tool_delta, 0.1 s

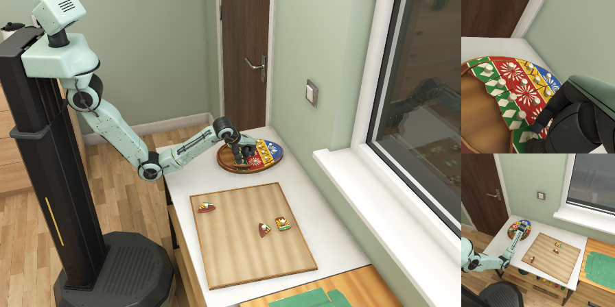R 32 1216 1572, 0 100 0, 74 0 67, 2, tips 20 42 149, 22 71 150, 8 54 76, -13 52 67. Base. Camera 2025, -1 60 80, 100 2 0

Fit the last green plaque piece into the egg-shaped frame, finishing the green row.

R500500503499500500499t502511497i501490497m500500500r500500500 B500500500
